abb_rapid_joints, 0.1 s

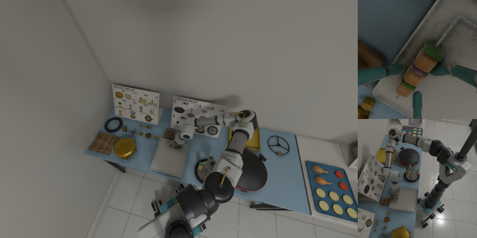R joints 89 67 -122 110 -102 37 84, 448 -225 23, 24 28 -93, -79 62 -2, 46, tips 0 -31 200, 22 16 199, -26 15 199. Torso joints 458. Base. Camera 36 -45 1130, 46 -27 -85, -50 -86 0
MoveAbsJ [88.8,66.6,-122.5,109.7,-102.3,37.4,84.1], vmax, fine, tool0;
g_MoveTo 46.1;
Set_thumb [0.0,-30.9,199.7];
Set_index [22.4,15.7,198.9];
Set_middle [-26.2,15.1,199.1];
Set_torso [458.3];
Set_base [0.0,0.0,0.0];

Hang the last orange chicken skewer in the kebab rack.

MoveAbsJ [88.4,66.5,-122.6,109.1,-101.7,36.9,83.5], vmax, fine, tool0;
g_MoveTo 52.9;
Set_thumb [0.0,-30.7,199.7];
Set_index [33.7,17.5,201.9];
Set_middle [-26.4,15.3,199.2];
Set_base [-0.1,0.1,0.0];
